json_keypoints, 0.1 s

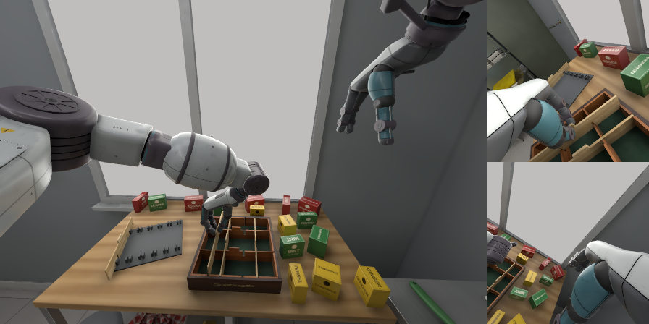R 610 -253 1386, 0 0 -100, 100 0 0, 119, tips 21 -14 152, 30 130 154, 6 130 155. L 705 120 1012, -6 8 -100, -9 -99 -8, 0, tips 22 -47 153, 30 -67 154, 6 -66 155. Base. Head 2 20. Camera 226 3 1443, 94 4 -34, 4 -100 0
{"right": {"points": [610.1, -252.7, 1506.1, 540.4, -252.7, 1386.3, 679.4, -252.7, 1386.0], "thumb": [21.3, -13.6, 151.9], "index": [30.0, 129.6, 153.6], "middle": [5.7, 130.2, 154.5]}, "left": {"points": [711.7, 110.1, 1131.8, 704.1, 109.8, 1011.6, 705.9, 129.7, 1013.1], "thumb": [22.0, -47.3, 153.0], "index": [30.2, -67.2, 154.4], "middle": [5.6, -65.6, 154.8]}, "base": [0.0, 0.0, 0.000], "head": [0.038, 0.344]}

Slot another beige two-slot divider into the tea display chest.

{"right": {"points": [610.0, -252.6, 1506.3, 540.3, -252.6, 1386.4, 679.3, -252.6, 1386.1], "thumb": [21.2, -13.5, 151.9]}, "left": {"points": [709.8, 110.0, 1129.8, 703.3, 109.8, 1009.6, 705.0, 129.6, 1011.1], "thumb": [23.3, -60.6, 148.6], "index": [29.6, -59.7, 150.7], "middle": [6.1, -60.0, 152.1]}, "base": [0.1, 0.0, 0.000]}
